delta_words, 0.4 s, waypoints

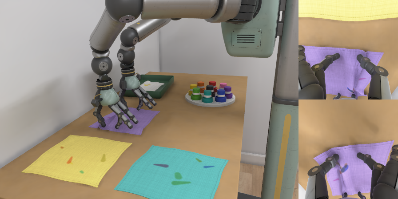R -94 422 1134, 5 100 -2, 92 -6 -39, 46, tips 0 -33 145, 23 103 129, 0 30 147, -23 103 129. L -168 424 948, 5 100 -2, -92 5 40, 44, tips 0 32 145, 23 -102 129, 0 -29 146, -23 -102 129. Base. Camera 443, -1 33 95, 100 4 0

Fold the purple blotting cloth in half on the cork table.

R left 16 down 1 away 7 tipaway 0 open 6t500495500i500500500m500500499r500499500 L left 16 down 1 away 6 tipaway 0 open 4t500504501i500499500m500499500r500499500 B500500500
